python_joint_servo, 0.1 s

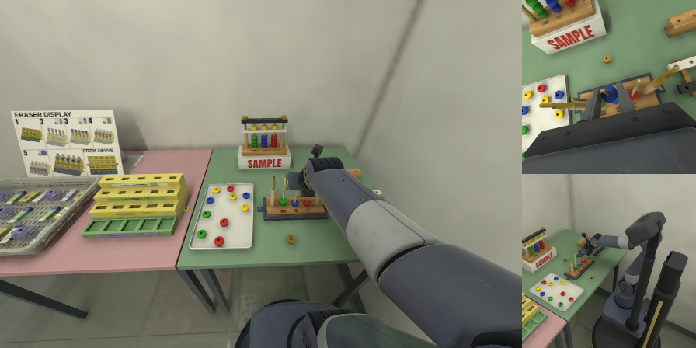R joints -2 -7 112 -2 34 3, 447 9 127, 64 0 -77, 0 -100 0, 29. Torso joints 304. Base. Camera 24 151 539, 76 -3 -65, -3 -100 0
arm.servo_j([-0.030, -0.116, 1.959, -0.028, 0.600, 0.046])
arm.gripper.move(0.029)
torso.move(0.304)
base.move(0.000, 0.000, 0.000)

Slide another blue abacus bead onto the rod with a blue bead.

arm.servo_j([-0.028, -0.057, 2.051, -0.032, 0.449, 0.051])
arm.gripper.move(0.024)
